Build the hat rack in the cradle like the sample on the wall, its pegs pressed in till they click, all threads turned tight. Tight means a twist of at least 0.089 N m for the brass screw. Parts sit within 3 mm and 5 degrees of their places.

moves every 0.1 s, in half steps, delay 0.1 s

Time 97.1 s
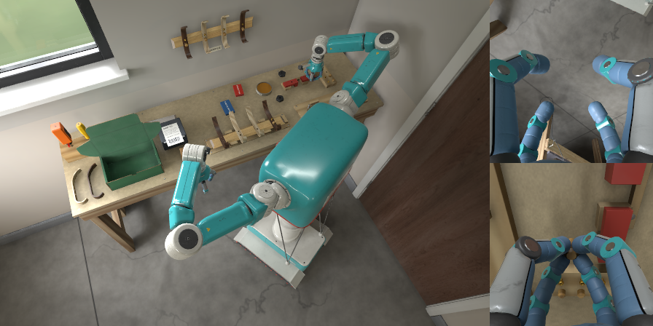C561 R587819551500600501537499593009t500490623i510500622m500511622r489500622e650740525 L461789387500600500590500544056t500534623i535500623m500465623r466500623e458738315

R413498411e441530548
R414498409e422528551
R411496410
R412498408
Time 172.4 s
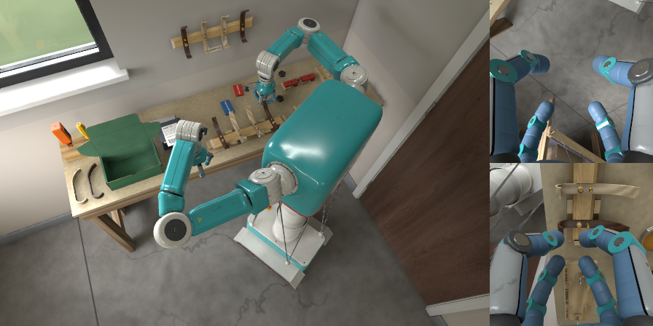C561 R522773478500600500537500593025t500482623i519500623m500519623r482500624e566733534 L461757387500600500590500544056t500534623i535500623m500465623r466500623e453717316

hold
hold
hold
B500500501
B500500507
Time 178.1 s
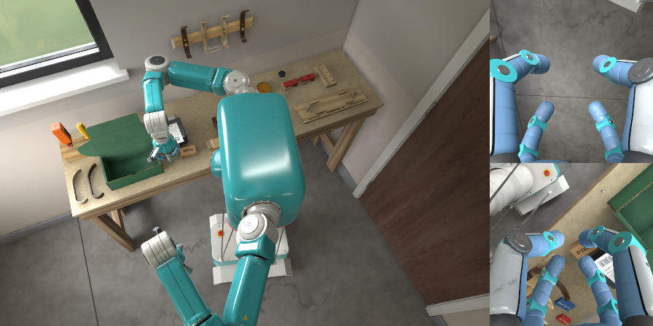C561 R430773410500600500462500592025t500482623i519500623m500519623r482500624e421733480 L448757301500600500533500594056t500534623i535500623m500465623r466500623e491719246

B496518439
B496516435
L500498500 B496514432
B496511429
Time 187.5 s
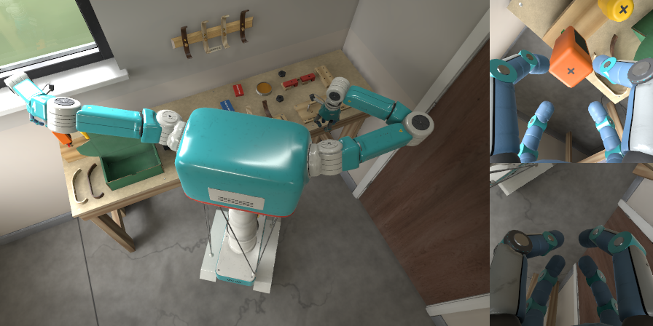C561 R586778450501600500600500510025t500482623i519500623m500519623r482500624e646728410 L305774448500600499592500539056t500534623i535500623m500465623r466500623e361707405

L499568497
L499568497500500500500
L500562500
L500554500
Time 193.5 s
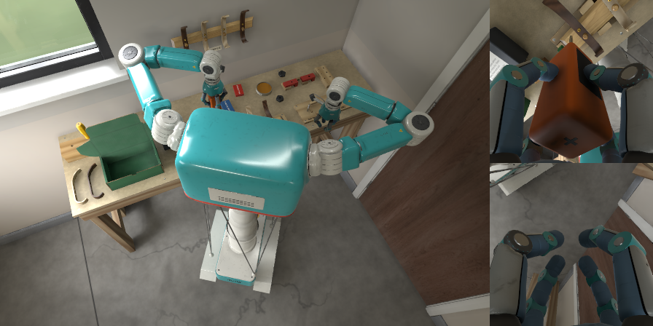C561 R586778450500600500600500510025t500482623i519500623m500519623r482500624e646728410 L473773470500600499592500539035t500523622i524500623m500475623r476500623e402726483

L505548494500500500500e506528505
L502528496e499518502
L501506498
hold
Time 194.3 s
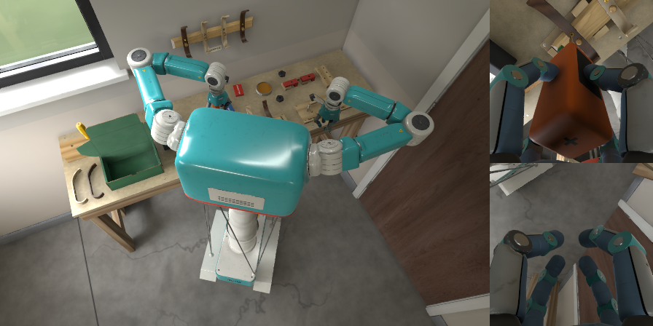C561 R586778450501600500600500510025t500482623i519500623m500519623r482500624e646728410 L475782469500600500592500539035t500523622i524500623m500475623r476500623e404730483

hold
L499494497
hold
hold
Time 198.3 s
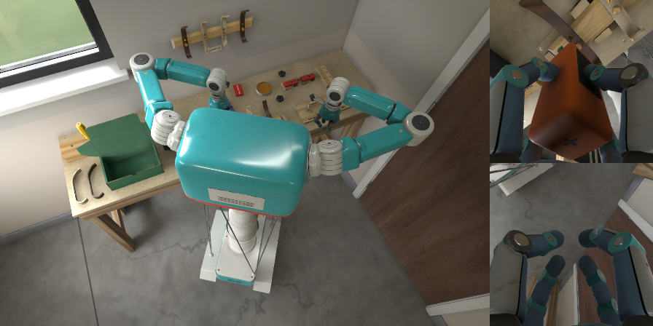C561 R586778450500600500600500510025t500482623i519500623m500519623r482500624e646728410 L475790469500600498592501539035t500523622i524500622m500475622r476500622e404736483

hold
hold
hold
hold
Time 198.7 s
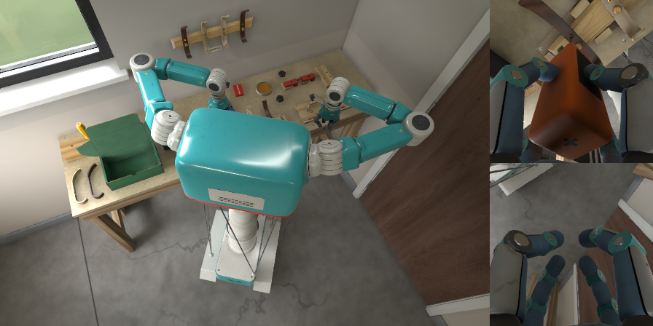C561 R586778450500600500600500510025t500482623i519500623m500519623r482500624e646728410 L475790469500600498592501540035t500523622i524500622m500475622r476500622e404736483

hold
hold
hold
hold
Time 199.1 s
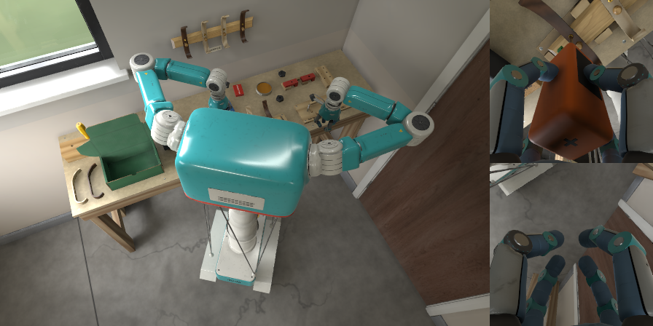C561 R586778450500600500600500510025t500482623i519500623m500519623r482500624e646728410 L475790469500600498592501540035t500523622i524500622m500475622r476500622e404736483

hold
hold
hold
hold
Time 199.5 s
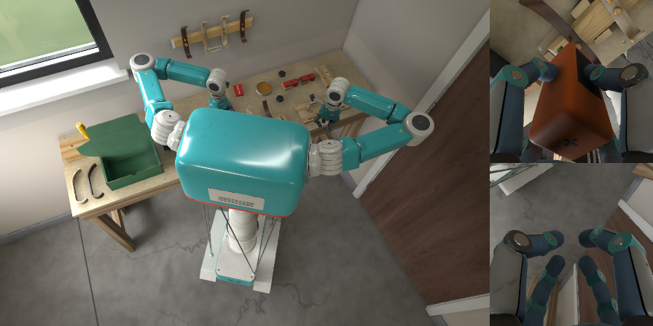C561 R586778450500600500600500510025t500482623i519500623m500519623r482500624e646728410 L475790469500600498591501541035t500523622i524500622m500475622r476500622e404736483

hold
hold
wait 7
L498504499499500502500
L497498497499496502500
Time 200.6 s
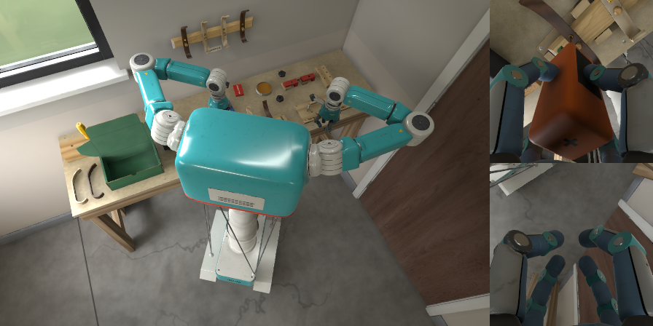C561 R586778450500600500600500510025t500482623i519500623m500519623r482500624e646728410 L475790469500600498591501541035t500523622i524500622m500475622r476500622e404736483

L499498497500490500500
L498498499500484500500
L499496497500484500500
L499496497500486500500
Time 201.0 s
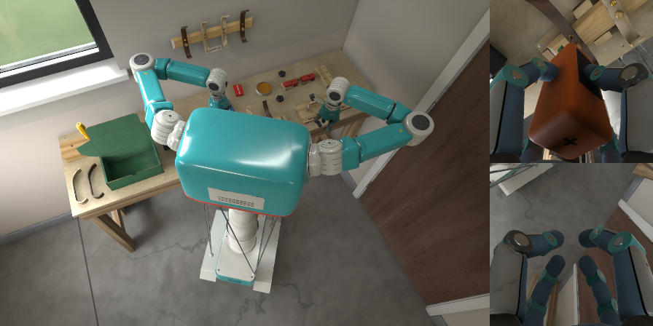C561 R586778450500600500600500510025t500482623i519500623m500519623r482500624e646728410 L475790469500600498587501550035t500523622i524500622m500475622r476500622e404736483

L499492497500490500500
L498486499
L501470498
L506456501500502500500
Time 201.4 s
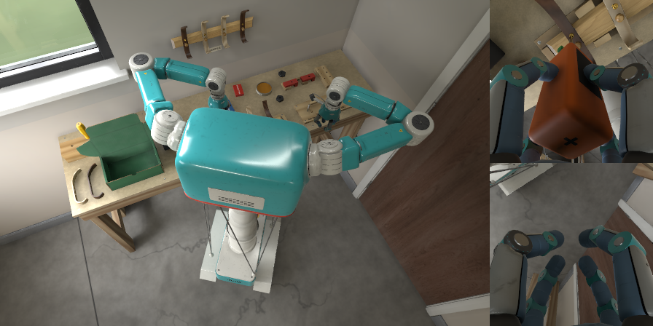C561 R586778450501600500600500510025t500482623i519500623m500519623r482500624e646728410 L475789469500600498584501555035t500523622i524500622m500475622r476500622e403736483

L530458511500508500500
L555470525499514502500
L573484533499516502500
L577492532500518500500
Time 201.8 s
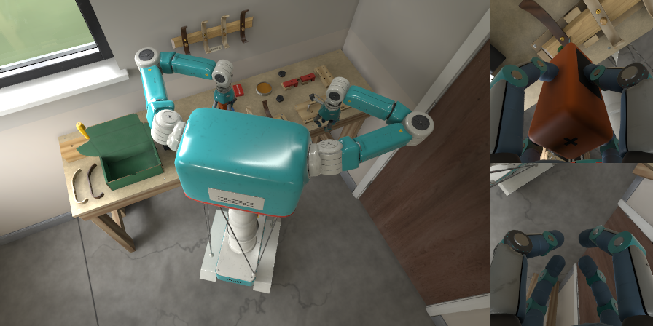C561 R586778450501600500600499510025t500482623i519500623m500519623r482500624e646727410 L483782473499600497587502549035t500523622i524500622m500475622r476500622e410732486

L561494525501516498500
L543496517503512499500
L521496507
hold
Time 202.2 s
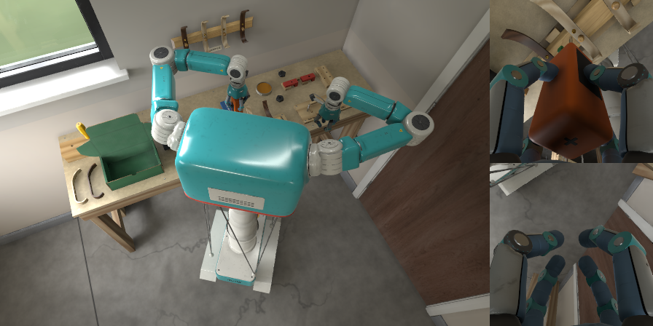C561 R586778450501600500600499510025t500482623i519500623m500519623r482500624e646728410 L495782478499600498592502539035t500523622i524500622m500475622r476500622e423732489

hold
hold
hold
L502512496
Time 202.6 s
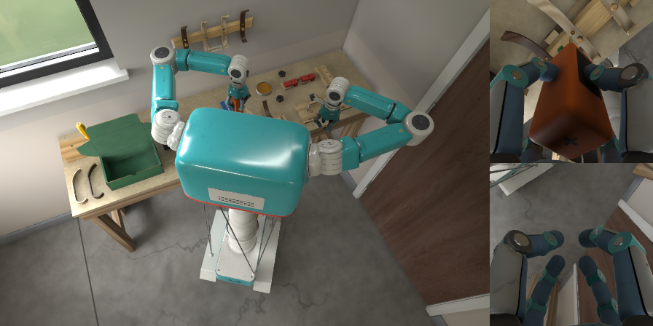C561 R586778450500600500600500510025t500482623i519500623m500519623r482500624e646728410 L495782478499600498592501539035t500523622i524500622m500475622r476500622e424732489

L503528497
L502524496501500498500
L502512496
L499508497
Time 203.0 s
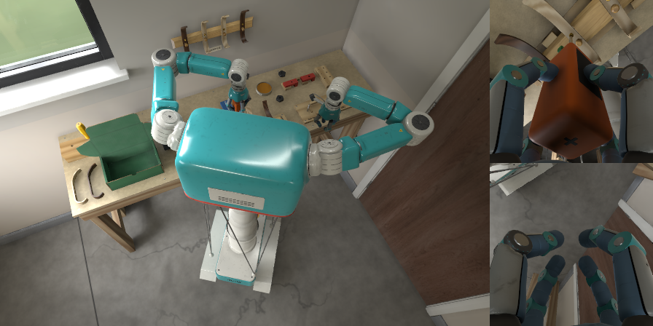C561 R586778450500600500600500510025t500482623i519500623m500519623r482500624e646728410 L496787478500600499592501539035t500523622i524500622m500475622r476500622e424735489

L499508497
L501508498
L501512498
L498512499
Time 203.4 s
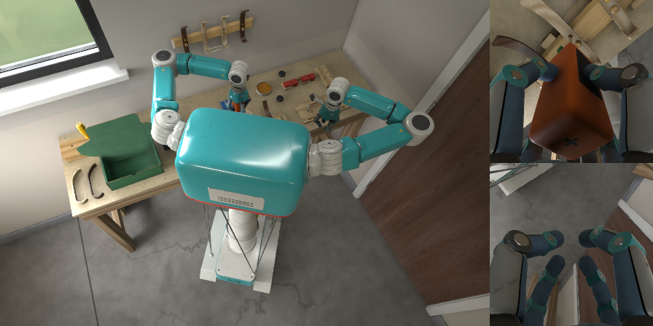C561 R586778450501600500600499510025t500482623i519500623m500519623r482500624e646727410 L496788477500600499592500539035t500523622i524500622m500475622r476500622e424736489

hold
L496512498
L498514499
hold
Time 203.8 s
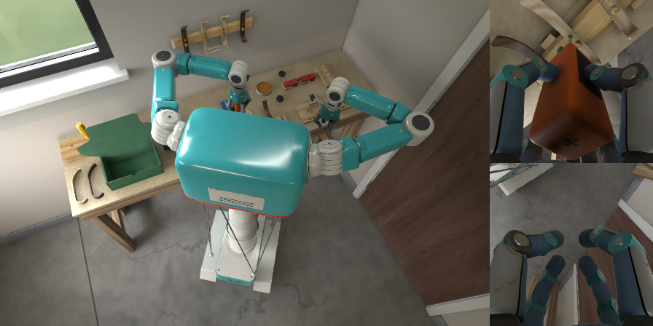C561 R586778450500600500600500510025t500482623i519500623m500519623r482500624e646728410 L496788477500600499592500539035t500523622i524500622m500475622r476500622e424736489

hold
hold
hold
R500498500
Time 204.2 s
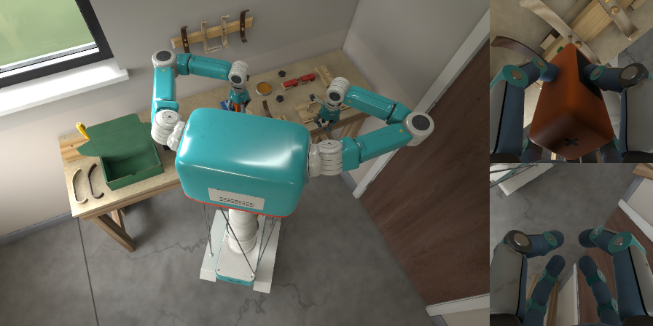C561 R586778450500600500600500510025t500482623i519500623m500519623r482500624e646728410 L496788477500600499592500539035t500523622i524500622m500475622r476500622e424736489

hold
hold
L496510498
L497512497
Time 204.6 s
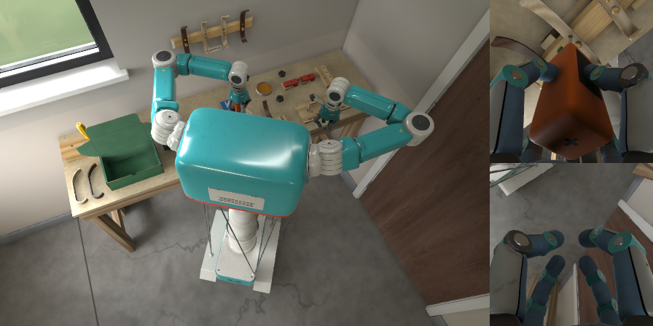C561 R586778450500600500600500510025t500482623i519500623m500519623r482500624e646728410 L496789477500600499592500539035t500523622i524500622m500475622r476500622e424737489

hold
L498512499
L498512499
hold
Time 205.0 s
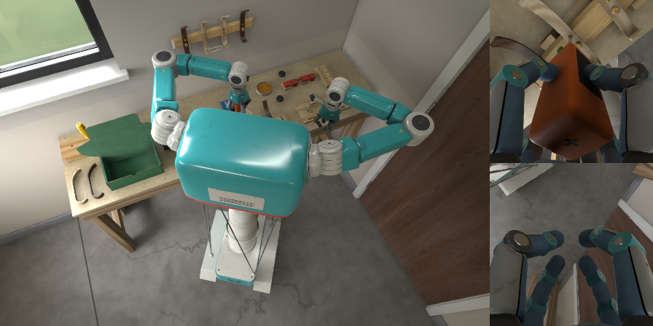C561 R586778450500600500600500510025t500482623i519500623m500519623r482500624e646728410 L496789477500600499592500539035t500523622i524500622m500475622r476500622e424737489

L498512499
L498512499
hold
L497512497
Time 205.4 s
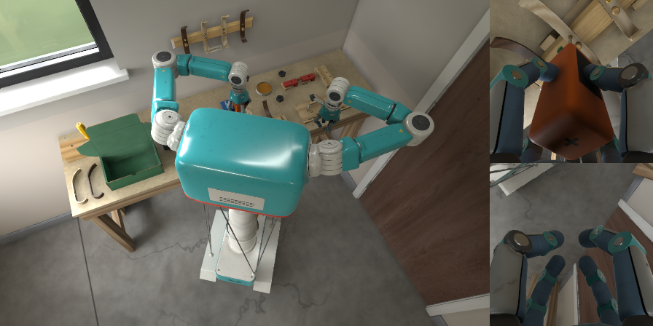C561 R586778450500600500600500510025t500482623i519500623m500519623r482500624e646728410 L496790478500600499592500539035t500523622i524500622m500475622r476500622e424737489

hold
L498512499
L498512499
hold
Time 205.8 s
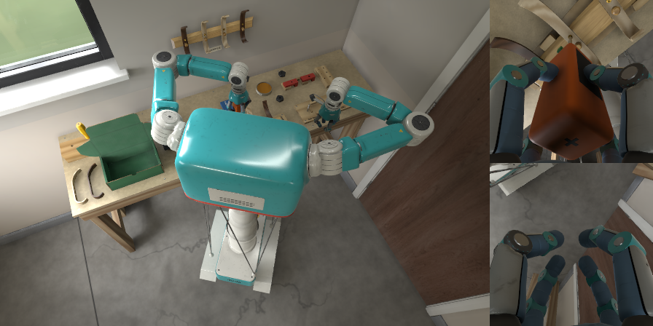C561 R586778450500600500600500510025t500482623i519500623m500519623r482500624e646728410 L496790478500600499592500539035t500523622i524500622m500475622r476500622e424737489

hold
L496512498
hold
hold
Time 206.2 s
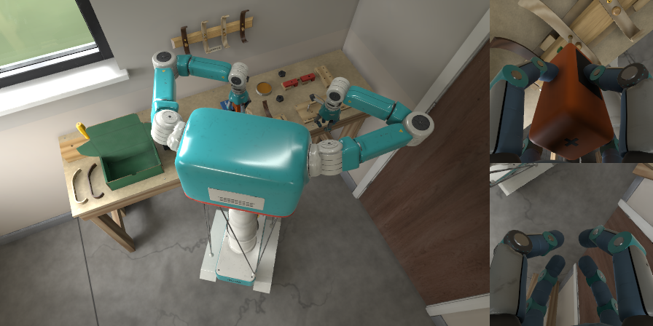C561 R586778450500600500600500510025t500482623i519500623m500519623r482500624e646728410 L496790477500600499592500540035t500523622i524500622m500475622r476500622e424738489

hold
hold
hold
hold
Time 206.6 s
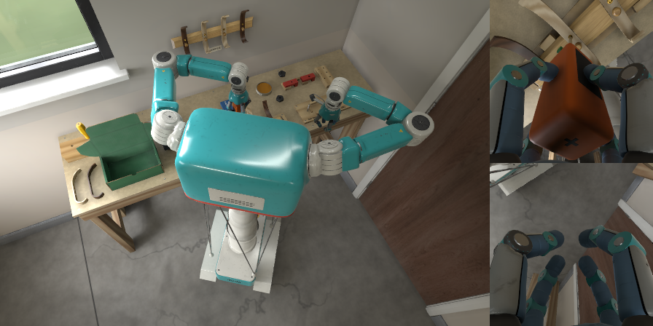C561 R586778450500600500600500510025t500482623i519500623m500519623r482500624e646728410 L496790478500600499591500541035t500523622i524500622m500475622r476500622e424738489

L499510497
hold
hold
hold
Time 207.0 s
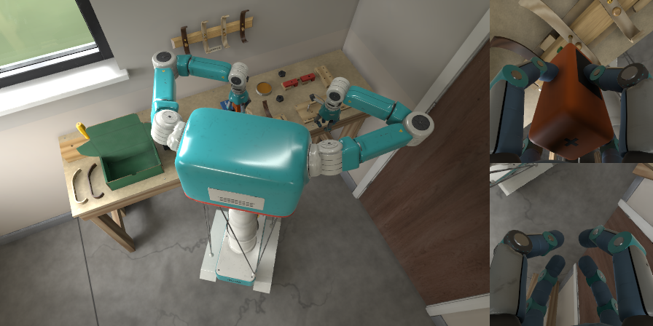C561 R586778450500600500600500510025t500482623i519500623m500519623r482500624e646728410 L496790478500600499591500541035t500523622i524500622m500475622r476500622e424738489

hold
hold
hold
hold
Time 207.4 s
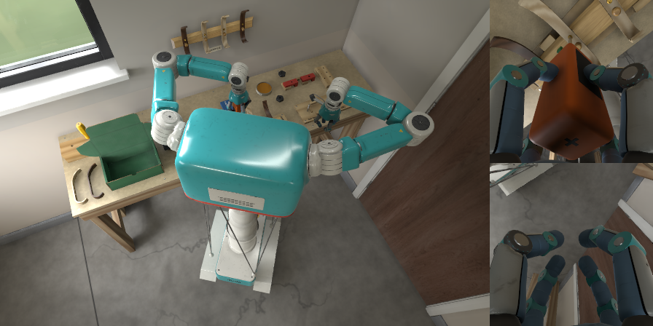C561 R586778450500600500600500510025t500482623i519500623m500519623r482500624e646728410 L496790477500600499591500541035t500523622i524500622m500475622r476500622e424738489

hold
hold
hold
hold
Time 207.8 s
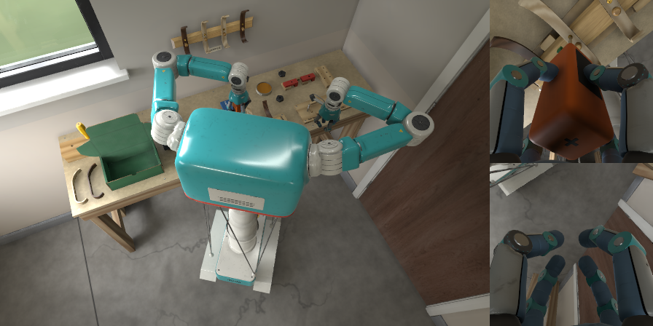C561 R586778450500600500600500510025t500482623i519500623m500519623r482500624e646728410 L496790477500600499591500540035t500523622i524500622m500475622r476500622e424738489

L496504498497500501500
L496500498497496501500
L498498499500488500500
L499498497500484500500
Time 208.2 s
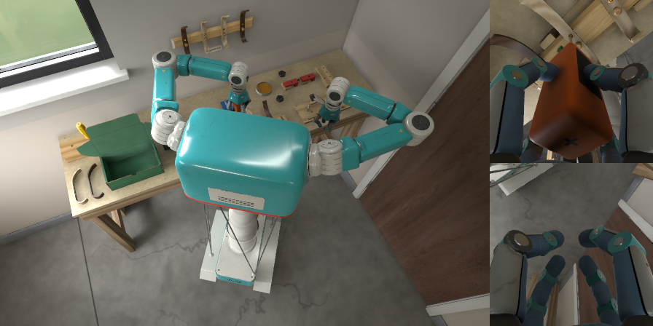C561 R586778450500600500600500510025t500482623i519500623m500519623r482500624e646728410 L496790478500600498589501545035t500523622i524500622m500475622r476500622e424738489

L499498497500482500500
L499496497500484500500
L499492497
L499486497500498500500
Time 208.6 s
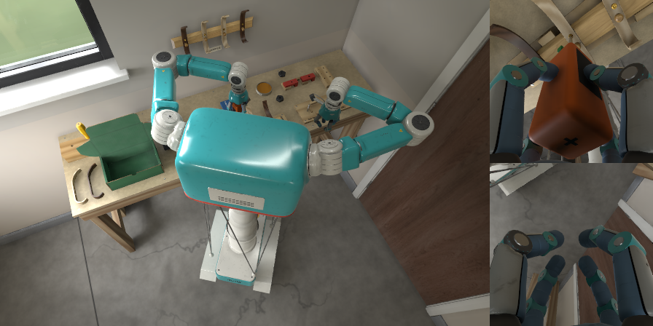C561 R586778450500600500600500510025t500482623i519500623m500519623r482500624e646728410 L496790477500600498584501554035t500523622i524500622m500475622r476500622e424738489

L501470498
L506456501
L529458513500506500500
L555470525500512500500
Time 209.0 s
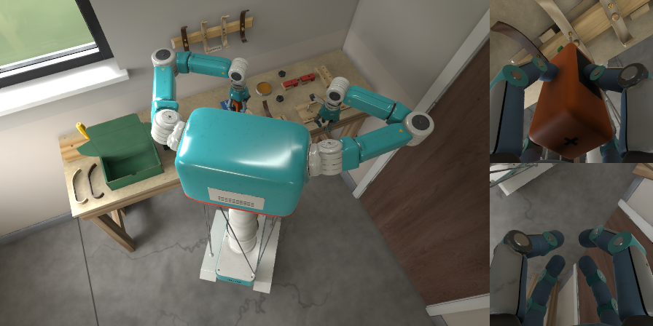C561 R586778450501600500600499510025t500482623i519500623m500519623r482500624e646728410 L497784478500600498584501554035t500523622i524500622m500475622r476500622e424735489

L571482532500518500500
L575492534500520500500
L561496525502516501500
L543496517502510501500
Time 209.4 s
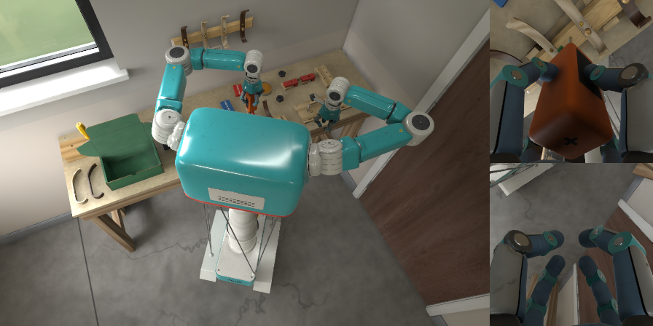C561 R586778450501600500600499510025t500482623i519500623m500519623r482500624e646728410 L512782485500600498591501542035t500523622i524500622m500475622r476500622e438733490

L521496507
L505494502501502498500
hold
hold
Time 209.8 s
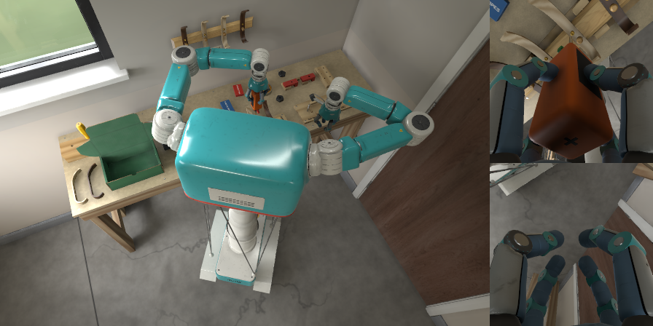C561 R586778450501600500600500510025t500482623i519500623m500519623r482500624e646728410 L516782487500600498592501539035t500523622i524500622m500475622r476500622e444732490

hold
hold
L501512494
L501528492
L501526494
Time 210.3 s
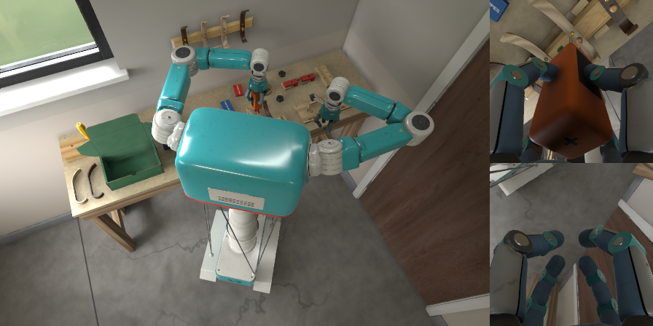C561 R586778450500600500600500510025t500482623i519500623m500519623r482500624e646728410 L516783487500600498592501539035t500523622i524500622m500475622r476500622e444733490

L502514496
L501508498
L499506497
L499508497
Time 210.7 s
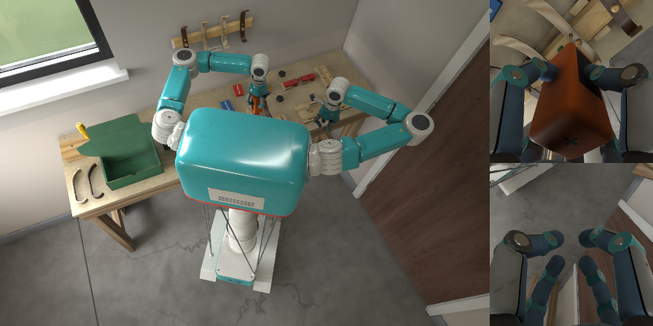C561 R586778450500600500600500510025t500482623i519500623m500519623r482500624e646728410 L517788486500600498592501539035t500523622i524500622m500475622r476500622e444736490

L499512497
hold
L498514499
hold
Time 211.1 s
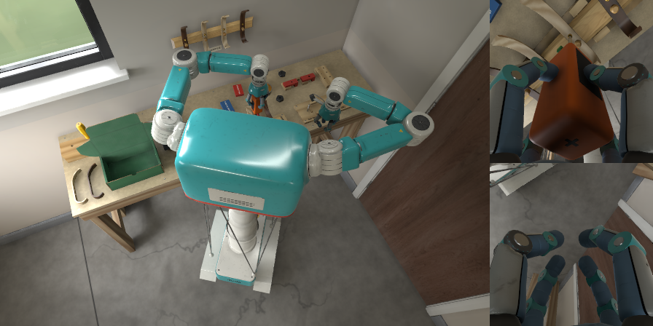C561 R586778450501600500600499510025t500482623i519500623m500519623r482500624e646728410 L517788486500600499592500539035t500523622i524500622m500475622r476500622e444736490

L496514498
hold
hold
hold
